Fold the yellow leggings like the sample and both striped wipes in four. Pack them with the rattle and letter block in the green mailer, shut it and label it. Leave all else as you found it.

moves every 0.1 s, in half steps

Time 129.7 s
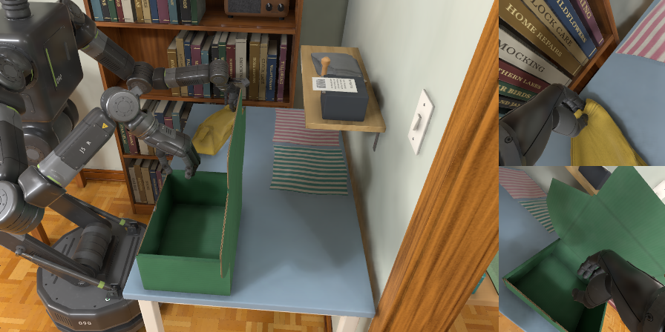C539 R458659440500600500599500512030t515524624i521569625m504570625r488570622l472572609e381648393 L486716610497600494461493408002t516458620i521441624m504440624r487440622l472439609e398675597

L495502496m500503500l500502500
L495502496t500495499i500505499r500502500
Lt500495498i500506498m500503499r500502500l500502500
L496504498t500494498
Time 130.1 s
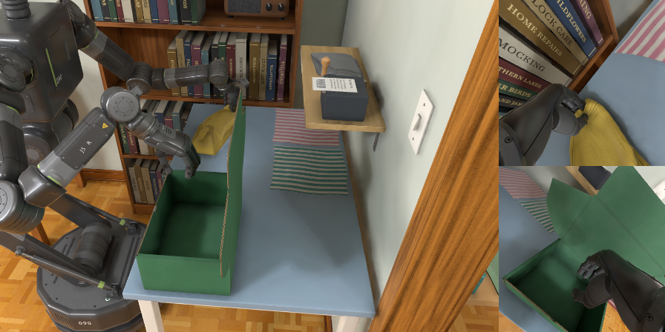C539 R458659440500600500599500512030t515524624i521569625m504570625r488570622l472572609e381648393 L485716609497600494461493408001t516457621i521441624m504441624r487443622l472441609e398676596

Li499507498m501503499
Lr500501500
hold
Li500507498m500503499l500501500
Lr500501500
Lt500493498
Lm500503499
hold
Li500508498m500504499r500501500l501501500
hold
L499498498502500499500t500492497
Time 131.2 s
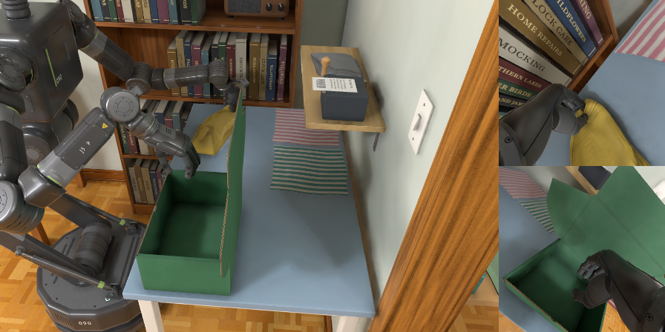C539 R458659440500600500599500512030t515524624i521569625m504570625r488570622l472572609e381648393 L485716609497600494461493408000t516457622i521441625m504442625r487445622l472443609e398676596

L497486495503502498500i499508497m500504499r500501500l500501500
L495476491505502497500
L496470493505504497500m500504499r500501500
L498468492505504497500l500501500
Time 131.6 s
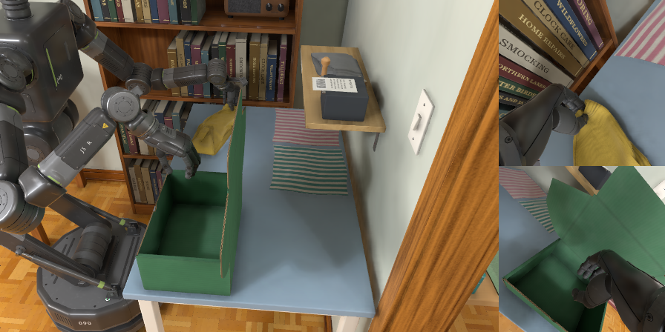C539 R458659440500600500599500512030t515524624i521569625m504570625r488570622l472572609e381648393 L485712608499600497459497409000t516457622i520441625m504443625r487446622l473444609e397676596

L498468492505504497500i500509498
L497468490507504496500i500509497
L496470489507506496500t501491496r500501500
L495474487508508498500t501490496m501504498l500501500
